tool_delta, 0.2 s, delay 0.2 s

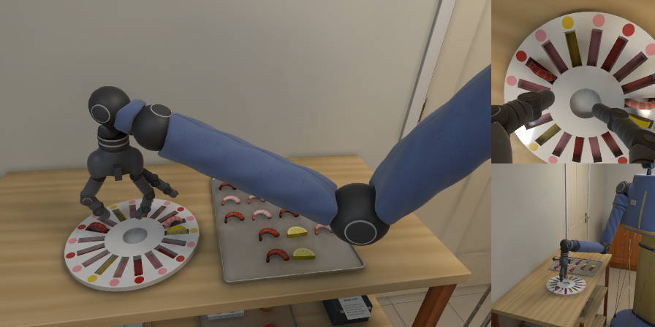R -276 486 618, -9 99 6, 92 6 39, 94, tips 0 -35 175, 15 126 155, -15 37 178. Base. Camera 567, 2 49 87, 100 -3 0

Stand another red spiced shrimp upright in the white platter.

R444581481516541436500t500500500i500500500m500499500 B500500500
